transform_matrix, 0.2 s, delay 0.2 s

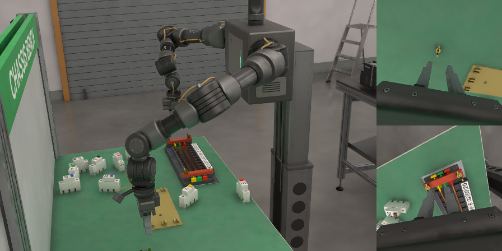R 352 -314 142, -1 0 -100, -99 10 1, 24. L 558 494 98, -1 -1 -100, 6 -100 1, 31. Base. Camera 601 1718 895, -14 -92 -35, -99 17 -4
right matrix: -0.102 -0.995 -0.006 0.352 -0.995 0.102 0.003 -0.314 -0.002 0.006 -1.000 0.142; gripper: 0.024
left matrix: 0.998 0.064 -0.008 0.558 0.064 -0.998 -0.007 0.494 -0.009 0.006 -1.000 0.098; gripper: 0.031
base: 0.000 0.000 0.000

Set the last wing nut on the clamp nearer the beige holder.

right matrix: -0.103 -0.995 -0.002 0.351 -0.995 0.103 0.002 -0.315 -0.002 0.002 -1.000 0.142
left matrix: 0.996 0.088 0.004 0.572 0.088 -0.996 -0.003 0.501 0.004 0.004 -1.000 0.096
